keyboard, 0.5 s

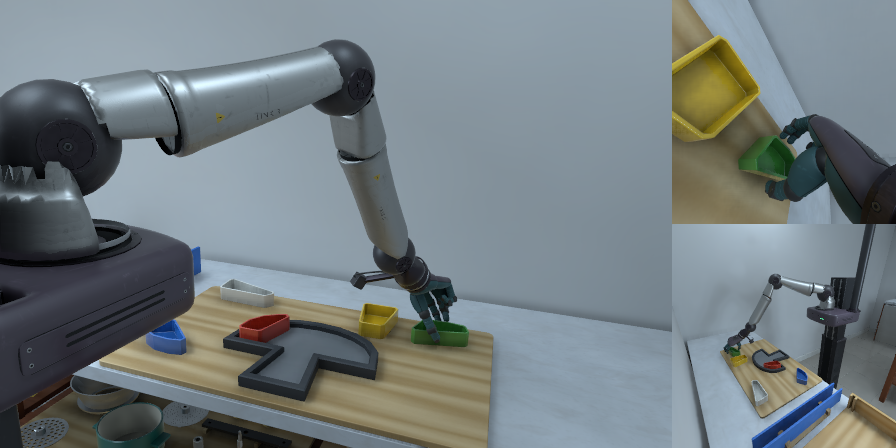R 229 458 933, 43 90 -10, 34 -6 94, 68, tips 15 6 124, 24 88 126, 6 88 125, -10 41 66, -22 39 59. Base. Camera 501, 1 25 97, 100 -3 0

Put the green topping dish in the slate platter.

> x10 thumb 0 6 1 index 0 -3 0 middle 0 -6 0
